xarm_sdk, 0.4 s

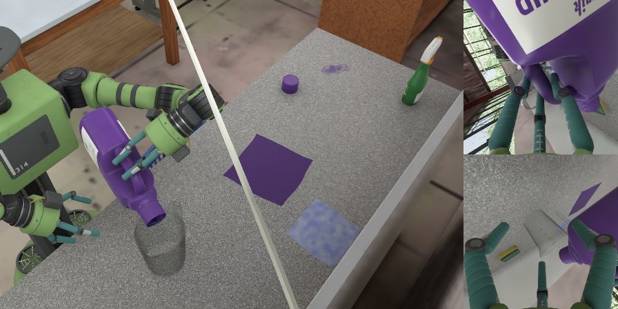R 431 -54 143, 39 59 -70, -62 74 28, 102. L 472 59 282, -34 -81 -48, -6 53 -85, 35. Camera 1033 -273 1070, -40 50 -77, 78 63 1
right.set_servo_cartesian([431.4, -54.5, 143.0, 158.3, 41.0, -154.7])
right.set_gripper_position(850)
left.set_servo_cartesian([472.1, 58.9, 282.1, -119.5, -13.1, 164.8])
left.set_gripper_position(291)

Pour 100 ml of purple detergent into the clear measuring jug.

right.set_servo_cartesian([430.9, -54.6, 143.2, 158.3, 41.0, -154.7])
left.set_servo_cartesian([473.3, 58.2, 285.1, -119.6, -14.9, 164.8])
left.set_gripper_position(0)
